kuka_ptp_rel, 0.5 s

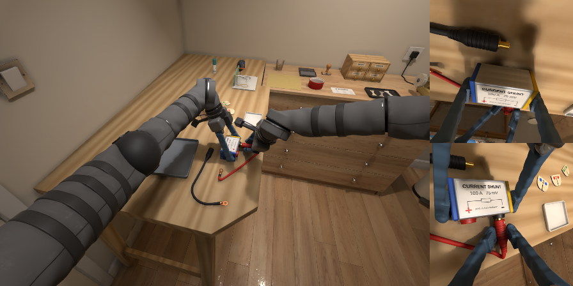R joints 99 31 -121 94 -131 49 -12, 682 -124 30, 54 17 -82, 83 -23 50, 20. L joints 75 -7 -54 24 -137 103 68, 674 -62 27, -11 -42 -90, 97 -26 1, 109. Camera 103 1 564, 74 1 -67, 2 -100 0

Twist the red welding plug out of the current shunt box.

R: PTP_REL {A1 -2.50, A2 0.56, A3 -0.68, A4 5.11, A5 -22.58, A6 6.34, A7 11.74}
R: GRIP(35.2)
L: GRIP(93.0)
